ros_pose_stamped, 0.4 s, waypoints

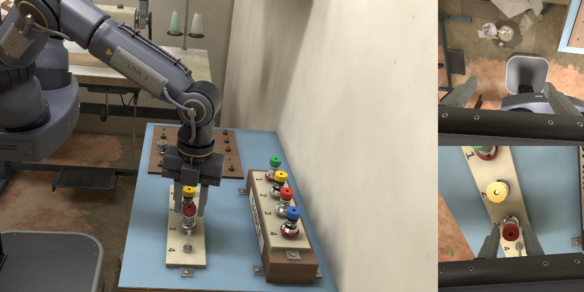R 493 -513 917, 0 0 -100, 97 -23 0, 36. L 356 206 1124, 0 0 -100, 0 -100 0, 110. Base. Camera 430 -1270 1451, 13 88 -46, 99 -9 11
right_pose: {position: {x: 0.4934, y: -0.5133, z: 0.9174}, orientation: {x: -0.783, y: -0.622, z: 0.001, w: 0.002}}
right_gripper: {position: 0.0361}
left_pose: {position: {x: 0.3559, y: 0.2057, z: 1.1236}, orientation: {x: -1.000, y: 0.000, z: 0.001, w: 0.001}}
left_gripper: {position: 0.1100}
base: {forward: 0.0000, left: 0.0000, turn_left: 0.000}

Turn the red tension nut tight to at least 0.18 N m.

right_pose: {position: {x: 0.4933, y: -0.5129, z: 0.9164}, orientation: {x: -0.442, y: -0.897, z: 0.002, w: 0.002}}
left_pose: {position: {x: 0.3558, y: 0.2058, z: 1.1236}, orientation: {x: -1.000, y: 0.000, z: 0.001, w: 0.000}}
